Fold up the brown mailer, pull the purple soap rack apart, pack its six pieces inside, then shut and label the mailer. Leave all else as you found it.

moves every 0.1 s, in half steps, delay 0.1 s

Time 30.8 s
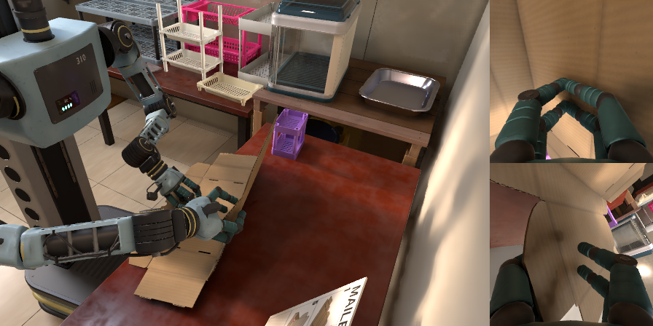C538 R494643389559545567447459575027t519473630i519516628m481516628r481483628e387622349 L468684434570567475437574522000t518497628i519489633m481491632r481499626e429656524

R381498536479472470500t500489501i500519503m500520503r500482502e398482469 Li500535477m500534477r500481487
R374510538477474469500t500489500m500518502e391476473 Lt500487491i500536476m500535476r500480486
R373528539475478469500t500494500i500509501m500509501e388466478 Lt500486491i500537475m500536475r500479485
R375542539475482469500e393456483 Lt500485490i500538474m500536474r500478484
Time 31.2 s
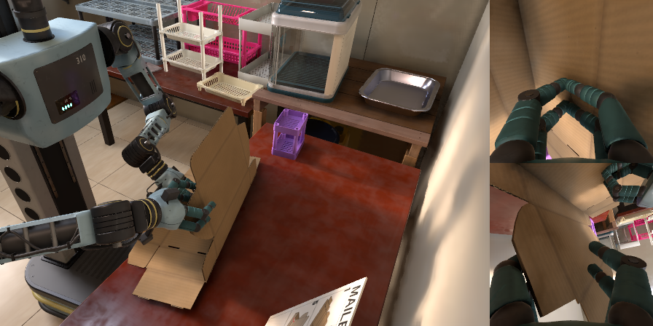C538 R474642395558543569431481570056t519461631i519532631m481534631r481467631e370619343 L468684434569568475436573523000t518498627i519490632m481491632r481499626e429655523

R384558536475484472500t500502500e407450488 Lt500484490i500539473m500537473r500477484
R394570535476486473500t500504500 Lt500484489i500539472m500538472r500477483
R412572528479488476500t500505500 Lt500483489i500540471m500539471r500476482
R431566524482490482500t500506500 Lt501482488i500541470m500540470r500475481
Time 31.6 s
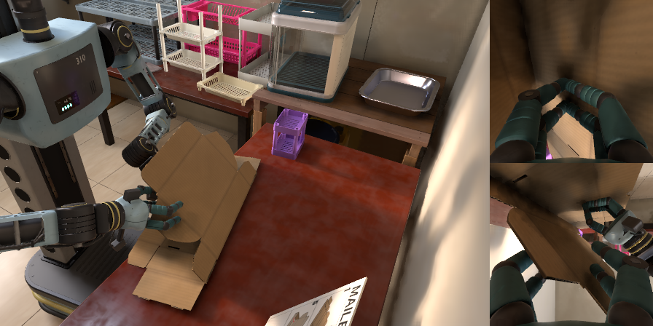C538 R455652401560543568424504565059t518460631i519535631m481535631r481465631e353611340 L468684434569568475436573523000t518498628i519490632m481491632r481498626e429656523

R458544514489494489500t500506500 Lt501481487i500542468m500541468r500474479
Rt500506500 Li500542467m500541467r500474478
R493508504 Lt500480486i500543466m500542466r500473477
Rt501508500 Lt500479485i500543465m500543465r500472477
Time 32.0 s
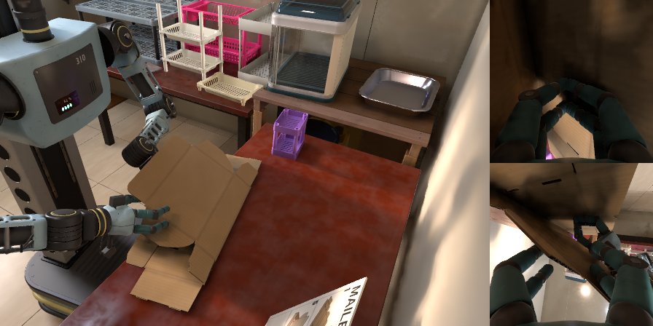C538 R448659403561543566423514562058t518461631i519535631m481535631r481465631e348608341 L468684434568569475436573524000t519498628i519490632m481491632r481498626e429656523

Li500544463m500544463r500471475
Rt501509500 Lt500478484i500545462m500544462r500471474
Rt500510499 Lt500478483i500545461m500545461r500470473
Rt500510499 Lt500477482i500546459m500545459r500470472
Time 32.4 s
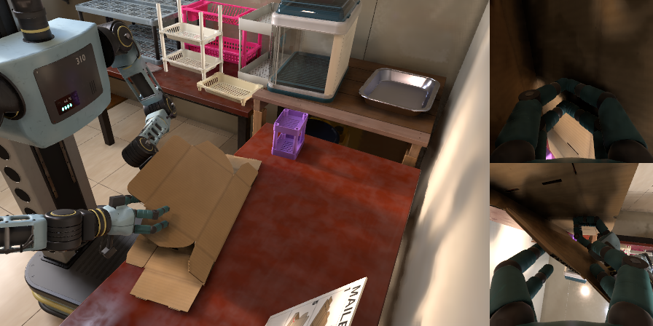C538 R448659403561544566423514562058t519461632i519535631m481535631r481465631e348608341 L467684434568569476435573524000t518498628i519490632m481491632r481498626e429656523

Rt500511499
hold
Rt500510499
hold
hold
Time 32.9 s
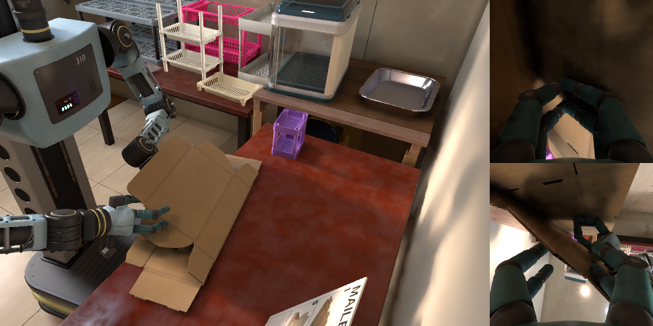C538 R448659403561544566423514562055t518464631i519535631m481535631r481465631e348608341 L467684434568569476435572524000t518498627i519490632m481491632r481498626e429656523

R531474494508502511500t501509499
R562446486518506521500
R593428475524510530500
R606430471527512533500
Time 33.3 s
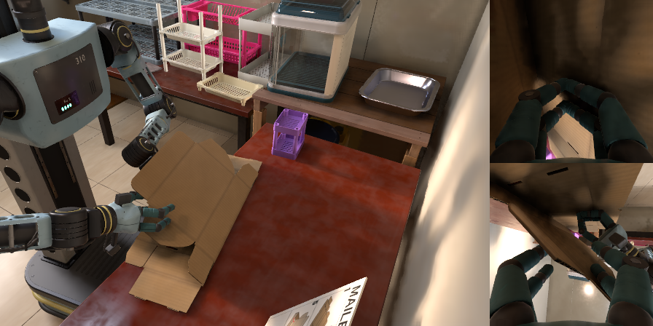C538 R453654401559544568423506563049t519470630i519535631m481536631r481465631e350609341 L467684434568569476436573524000t518498627i519490632m481491632r481498626e429656523

R615440468525514531500t500501500m500498500
R616450466525514531500t500499501m500499500e602542514
R619464466525518531500t500497501e606530519
R619476466523520531500t500496501
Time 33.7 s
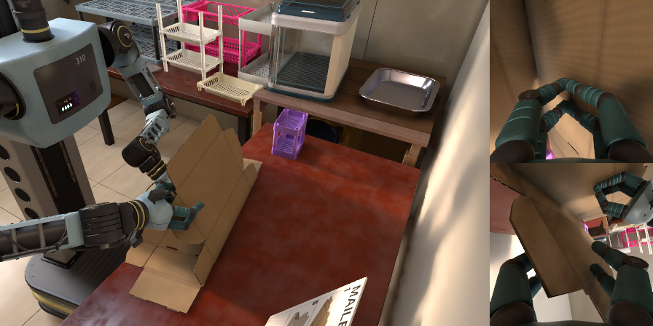C538 R474644395555544571430479568048t519471631i519535631m481535631r481465631e369620343 L467684434568569476435573524000t518498627i519490632m481491632r481498626e429656523

R616492469521526530500t499496500
R605502466517526528500t499496500
R560508444511522520500t499496500
R509510412t500497500
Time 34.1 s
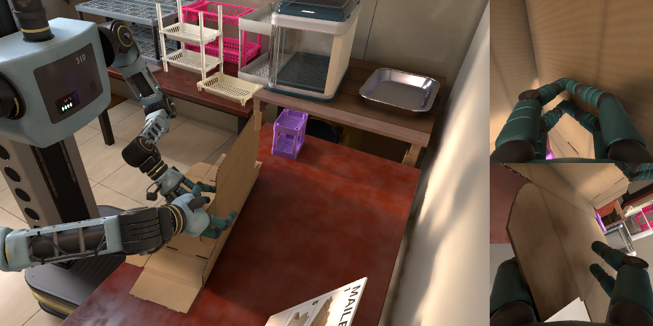C538 R490643390556545569442461572053t518466631i519535631m481535631r481465631e382622347 L467684434568569476435572524000t518498627i519490632m481491632r481498626e429655523

R469510390t500499500e465486482
R452510387499504501500t500497500i500503500m500503500r500497501 L501506501t500478483i500545460m500545460r500470473
R445512419491506511500 L499478510t500489491i500535474m500534474r500481484
R441514457483510523500 L490450521497498497500t500511501i500507493m500506493r500507500
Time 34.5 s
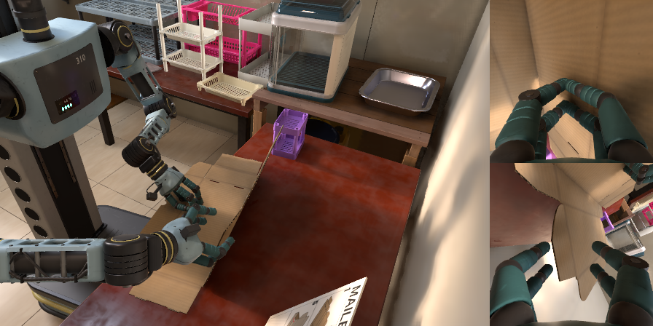C538 R485645371558547567448459575058t518463631i519537631m481537631r481463631e377619344 L468684434568569476435572524000t518499627i519491632m481491632r481498626e429656523

R438516488474514531500r500499500 L465440544499498501500t500524504i500484499m500484499r500527505e500496528
R434514501470516532500 L436450566501498507500t500526503i500480500m500481499r500528505e489496545
R435516503470518532500 L418468582503498508500t500519502m500482501r500522504e479498558
R435518503470518532500 L415480585504496510500e470498561
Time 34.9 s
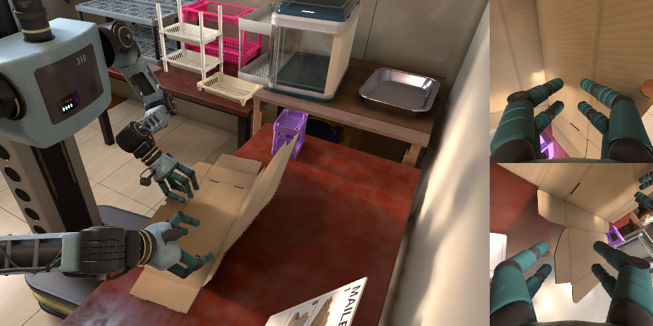C538 R476648369554564555460462584060t518462631i519537631m481538631r481462631e371614341 L461676441567570476434571523029t518523631i519478631m481478631r481521630e429655527

R436520504470518532500 L423502576504496510500
R438520505470518530500 L438528562504496507500
R449518514472520531500 L453566541
R465518527474522531500 L470590524
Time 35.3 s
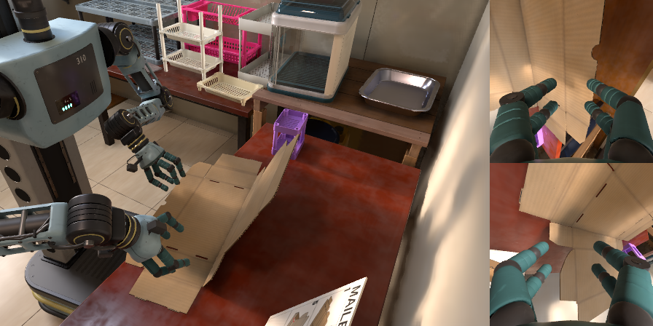C538 R464652369545582534478473594060t518462631i519538631m481538631r481462631e364607339 L448678454564574478430567523040t518528631i519472631m481472631r481528631e423654540

R493514552480524534500 L484576510501500501500
R520512576484526535500
R541508595489526537500 L497514503
R548508602489528537500
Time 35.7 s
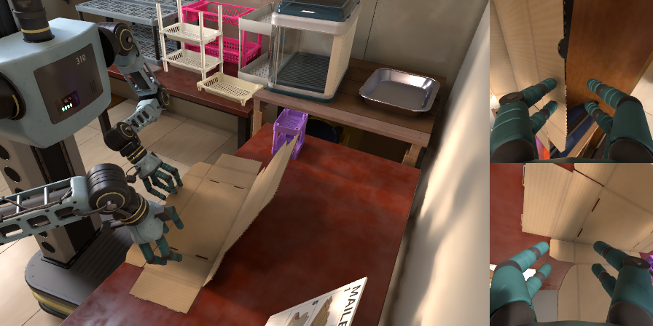C538 R464655377534592521495479598060t518462631i519538631m481538631r481462631e371609340 L446688455564574479430567524040t518528631i519472631m481472631r481528631e421654542

R546508603487528535500
R546508603486528534500e640510573
R546508603486528534500e634500584
R546512601484528532500
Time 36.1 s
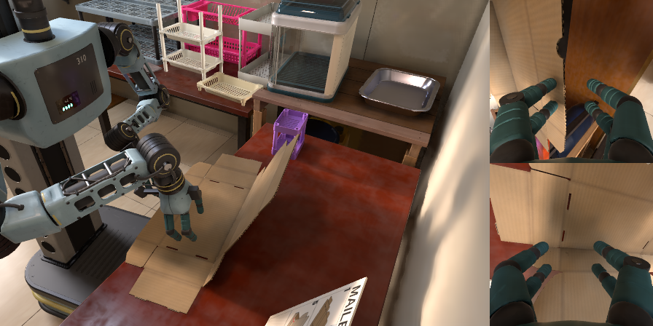C538 R472656394516598511514487598060t518462631i519538631m481538631r481462631e395614349 L446688455563574479429567524040t518528631i519472631m481472631r481528631e420654542

R539526591484526527500
R532544575487522521500
R518576547490514513500
R507604524
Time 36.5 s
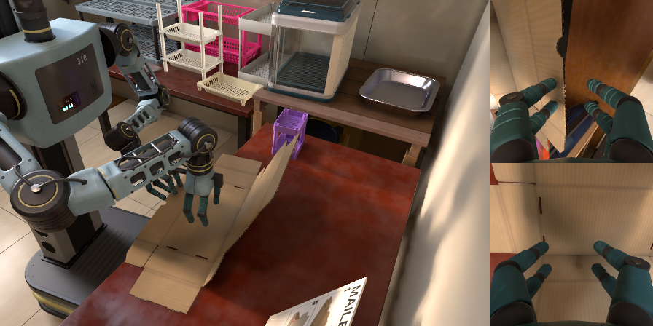C538 R479663409499600501531500595060t518462631i519538631m481538631r481462631e415615367 L446688455563575479429567524040t518528631i519472631m481472631r481528631e420654542

R499614507
R497606500
R497584500
R497562500
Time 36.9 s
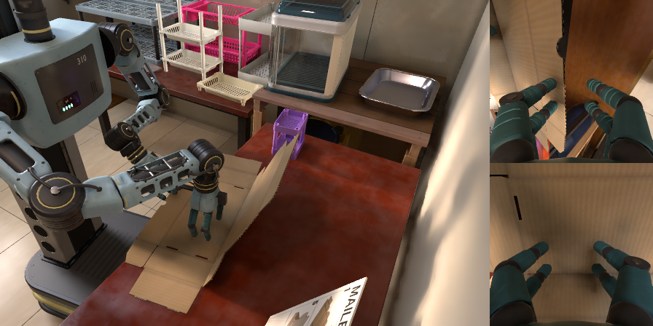C538 R479679410498600500532501595060t518462631i519538631m481538631r481462631e415620370 L446688455563575479429567524040t518528631i519472631m481472631r481528631e420654542

R496536499
hold
R496520496
hold
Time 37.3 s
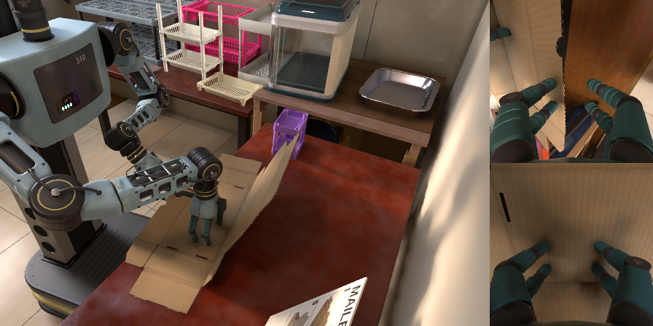C538 R479683411500600500532500595060t518462631i519538631m481538631r481462631e414623371 L446688455563574479429567524040t518528631i519472631m481472631r481528631e420654542

Rt501500500
R497520497
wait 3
Ri500501500
L503500497
hold
hold
Ri500501501m500501501
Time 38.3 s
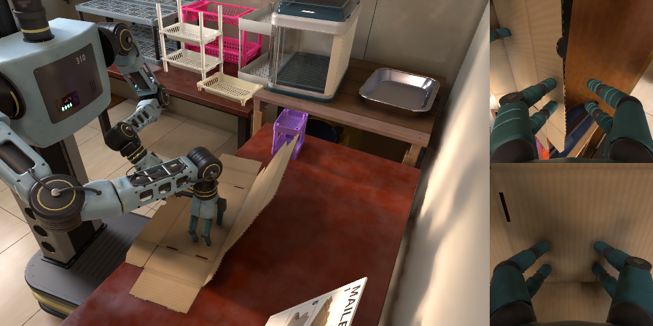C538 R479683411500600500532500595060t519462631i519538631m481538631r481462631e414623371 L446688455563574478430567524040t518528631i519472631m481472631r481528631e421654542

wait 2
L520500492
Rr500499501 L538500485e521496487
Rt500500501 L552500479e527496482
L554494478e527496482
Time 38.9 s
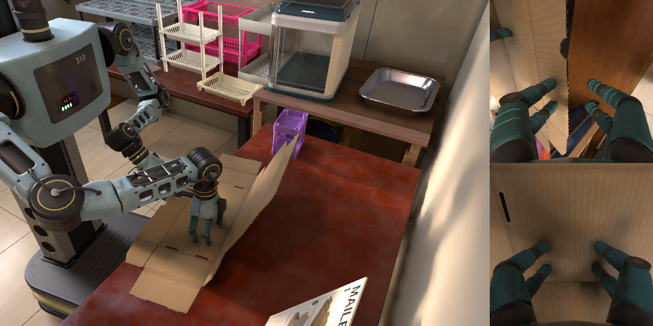C538 R479683411500600500532500595060t519462631i519538631m481538631r481462631e414623371 L449688454563574479429567524040t518528631i519472631m481472631r481528631e422654541

L534466486e521498485
L517432494e518500485
L514410494e521500479
L527406490e527500468
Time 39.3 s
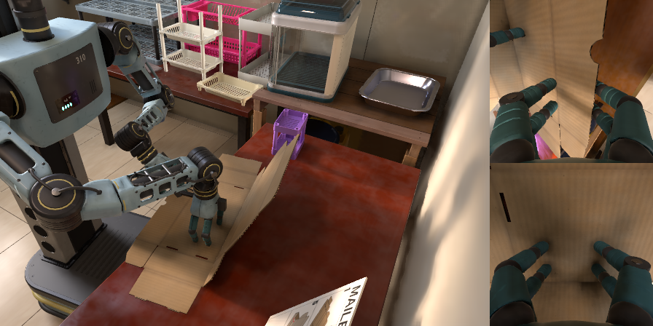C538 R479683411500600500532500595060t519462631i519538631m481538631r481462631e414622371 L455683451563575479429567524040t518529631i519472631m481472631r481529631e426654538

L551416480e534496461
Rt499499500m500502501 L569426476t500495499i500505499m500506499r500492498e540492458
L585454469t500487497i500515496m500515496r500481495e540490461
L593482466t500478494i500527490m500527490r500467489e538488468
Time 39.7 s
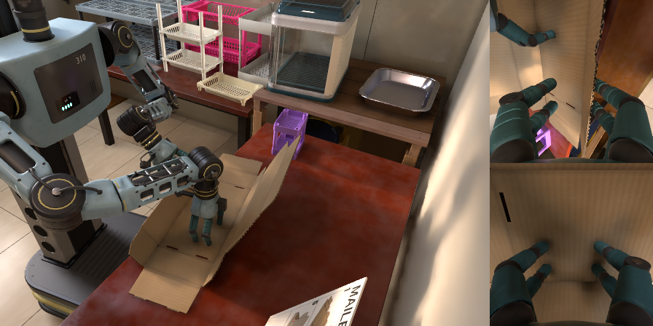C538 R479683411499600500532500595060t519462631i519538631m481538631r481462631e414622372 L463668449563575479429566524041t518532631i519475630m481475631r481532632e432653531

Rr500499500 L591516466t500474491i500530486m500530486r500463485
L579536472t500489497i500512495m500512495r500481494
L554536483t500501501i500494503m500495503r500500501
L528528492t501519506i500473510m500476508r500520506
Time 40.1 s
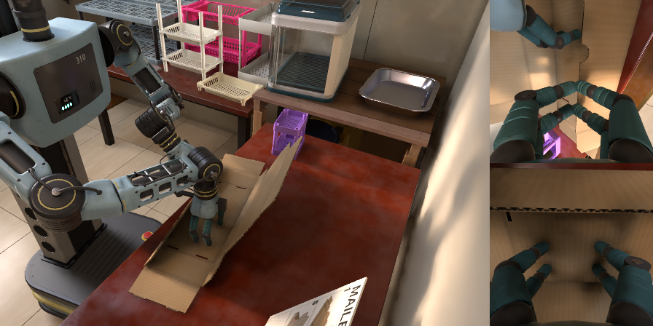C538 R480683411500600500532500595061t518462631i519539631m481538631r481462631e414622371 L476670444563575479429566524000t518511625i519499621m481496623r481508625e436652528

Rt500499499 Lt501523507r500520506
Lt501525507i500482505r500518505
Rt501499500m500501500 Lt500526505r500518504
Rr500498500 Lt500527505r500519504
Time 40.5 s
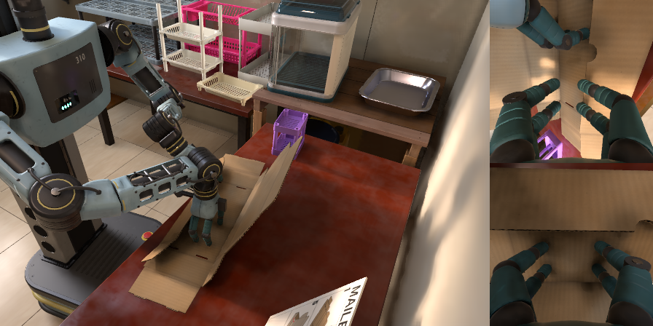C538 R480683410501600500532500595062t518461630i519539631m481538631r481462631e414622371 L480671443564574478430567523026t519516628i519474631m481474631r481516628e437651527

Rt500501500 Lt501529504r500521504
Rt500501500i500499500 L492516503t501531503r500523503
L460498514t501532502r500524503
Rt500501501 L424480525t500510504i500505500m500504500r500507504
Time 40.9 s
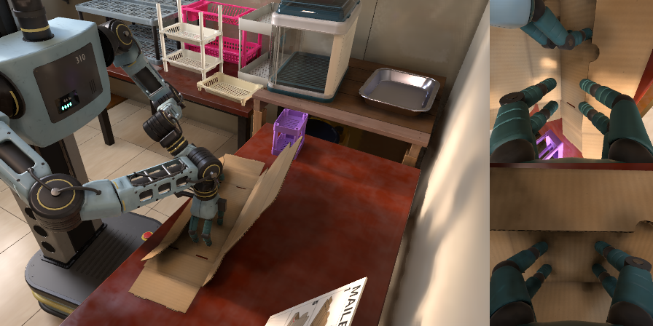C538 R480683410500600500532500595062t519461631i519539631m481539631r481462631e414622371 L480670443564574478430568523031t519520630i519472631m481473631r481520629e436651528

L395476536t500498501r500498501e470512527
Rm500500501 L387482539t500500498i500505500m500504500r500494499e466510528
Rr500498501 L418468534t500495498i500505500m500504500
Rt500502500i500498500r500498501 L465444524t500492499i500505500m500504500r500500499
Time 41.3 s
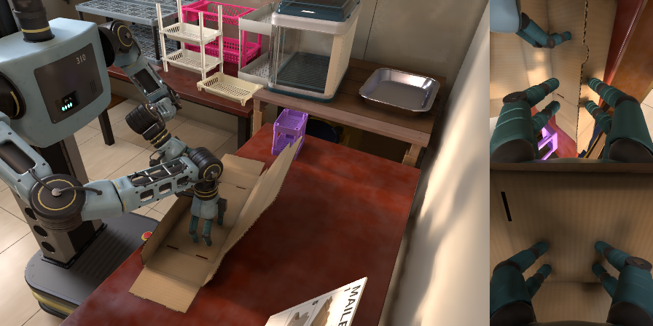C538 R480683410500600500532500595062t519461631i519539631m481539631r481462631e414623371 L465667448563574478430567524038t519531632i519477631m481476631r481527632e432653531

L528442528t500495499i500505500m500504500
L571462540t500494500i500505500m500504500
L585484554t500495500i500505500m500504500
Rm500499501 L576492560i500505500m500504500
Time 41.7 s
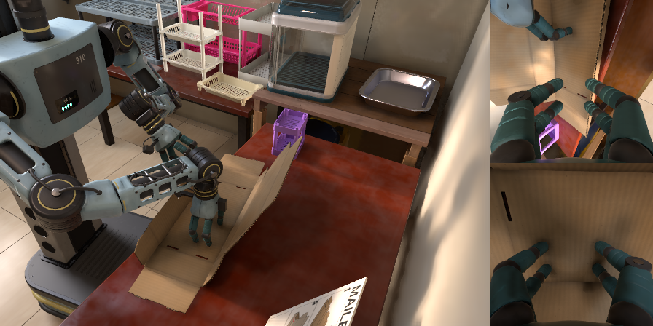C538 R480683410500600500532500595062t519462631i519539631m481539631r481462631e414622371 L465659453563575478429567524027t519526631i519482631m481481631r481527631e433652533

Ri500497501 L565494560t500495500i500505500m500504500
L561494561t500495500i500505500m500504500
L569496570501506499500t500495500i500505500m500504500e505450585
L576496574501514499500t500495500i500505500m500504500e503434596
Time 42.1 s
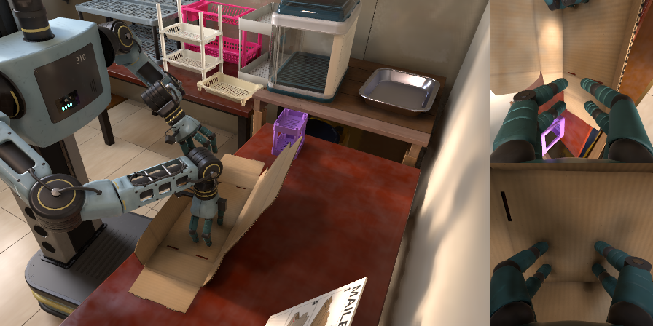C538 R480683411500600500532500595061t519461631i519539631m481538631r481462631e414622371 L477658463563575478429566524015t519519631i519488631m481485631r481527631e435647544

Ri500497500 L566498564503526497500t500495500i500505500m500504500
L548498548501536496500t500495500i500505500m500504500
L527498535501544493500t500495500m500504500
Rt500502500 L515496530501548493500t500495500m500504500
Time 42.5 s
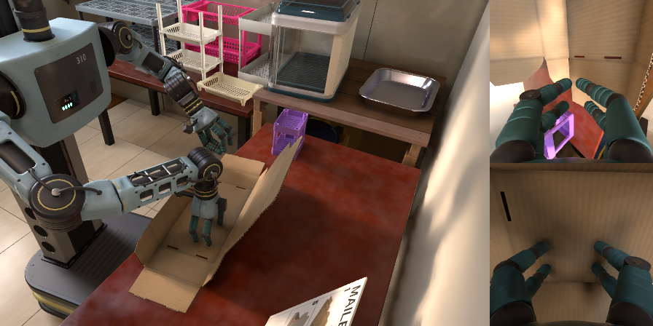C538 R480683411500600500532500595061t519462631i519538631m481538631r481461631e414623371 L489658474560574469435567535001t519512631i519494631m481490631r481527631e434632564

L508496523501548490500t500495500m500504500
L508496517500548489500t500494500m500504500
L521502510500548486500t500488494i500519490m500516491r500480494
Rt500503501 L534508506499546484500t500496499i500502499m500502500r500495500
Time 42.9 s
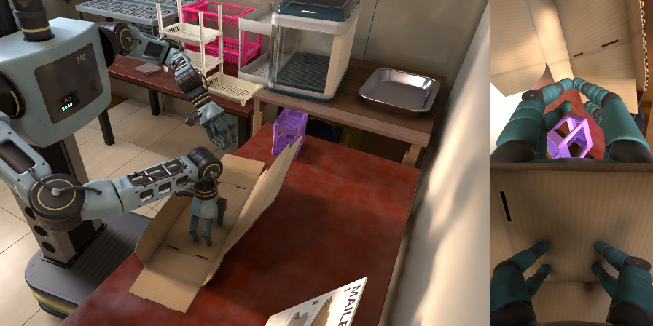C538 R480683411500600500532500595061t519462631i519538631m481538631r481461631e414623371 L491657478554572456449570550000t519508632i519494632m481494631r481527631e432621572

Rr500499501 L545514503497546483500r500497501
L548514503494544480500r500500502
L551514503494544477500r500497501
Rr500499500 L551514503493542476500t500498499i500502499r500496500
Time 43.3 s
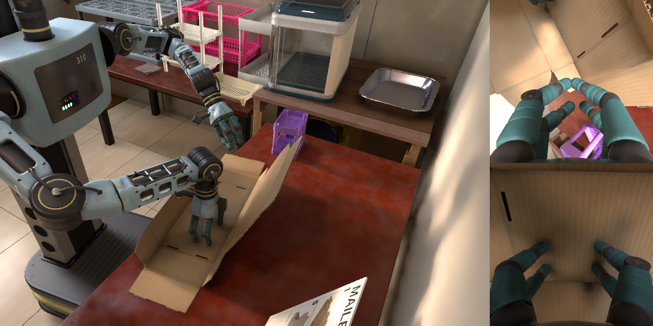C538 R480683411500600500532500595060t519462632i519538631m481538631r481462632e414622371 L498659478546565439474575561000t519506632i519493632m481497630r481519631e433612576

L552516504493540473500r500495500
Rt499502500m500499500 L551514503493536473500r500495500
L535510502494526480500i500503499r500495500
L518504499497514489500r500495500
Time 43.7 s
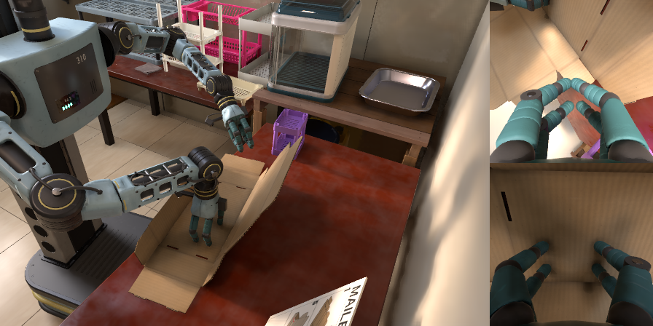C538 R480683411500600500532500595060t519462632i519538631m481538631r481462631e414622371 L505661479540557428496579561000t519506632i519493632m481497631r481514631e435613574

Rt500502499 Lr500495500
Lr500495500
Rr500500499 Lr500495500
Rr500501500 Lr500498499
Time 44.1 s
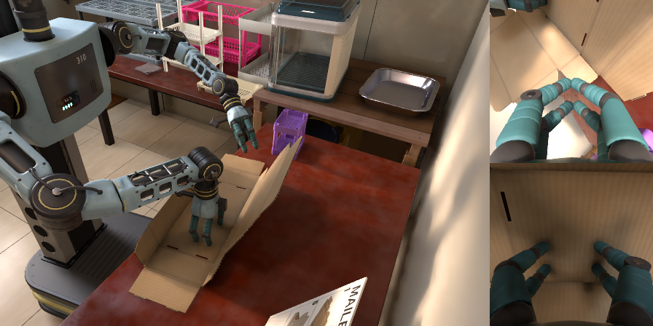C538 R480683411500600500532500595058t518463631i519538631m481538631r481461631e414622371 L508662479538554425504580560000t519506632i519493632m481496631r481510631e435615574

Rt500499500 Lt500495498i500508497m500506498r500495498
Rm500500501 Lr500495497
Rt500498501r500501501 L497500497
hold
Lt500496498i500506497
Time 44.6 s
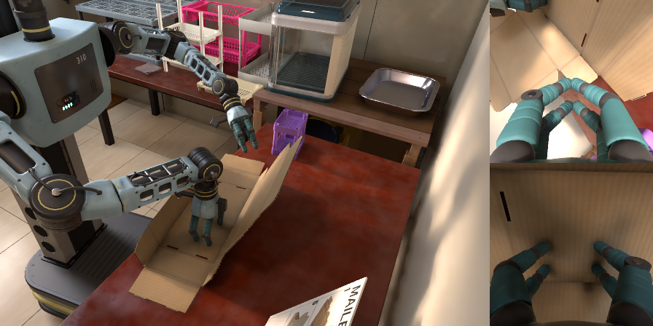C538 R480683411500600500532500595058t518464631i519538631m481538631r481461631e414623371 L508662479538554425504580560000t519506632i519494632m481496631r481509631e435615574

Rt500497501 L499500499
Ri500499501r500502501
hold
Rt500496501m500501501 Lt500497498
Rt500496500 L521502493i500505497m500504498
Ri500499500 L558508479r500495498
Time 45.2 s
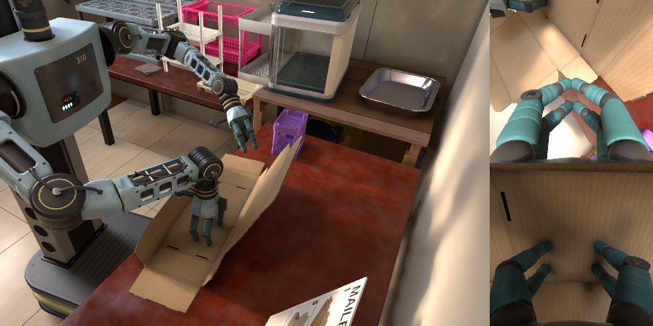C538 R480683411500600500532500595058t518464631i519537631m481538631r481461631e414622371 L507662479538554425504580560000t519506631i519494631m481496631r481509631e435614574

Rt500495500 L593512466
Ri500499500m500501500r500502500 L613516458i500505498
L615516457t500497499
Rt500502500i500495500m500495500r500505500 L613518455r500496498
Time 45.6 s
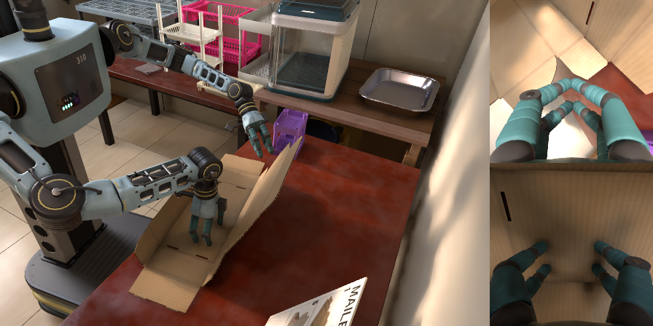C538 R480683411500600500532500595062t518460631i519538631m481538631r481462631e414622371 L522664474537554425504580560000t519506631i519493631m481496631r481509631e441625564

Rt500508499i500488499m500488499r500512499 L582534449501500499500t500498499i500505498
Rt500512498i500482497m500482497r500518497 L533560442501502499500
Rt500511499 L485566459503504497500
Rt500504500i500492499m500491499r500511499 L453546496504504496500i500504498
